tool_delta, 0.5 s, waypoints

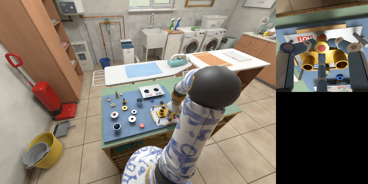R 231 617 410, 1 100 0, -92 1 38, 29, tips 0 -23 146, 20 10 146, -19 11 146. Base. Camera 686, 0 68 73, 100 0 0

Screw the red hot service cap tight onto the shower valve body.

R500501499500501635485t500510496i489495495m509494495 B500500500
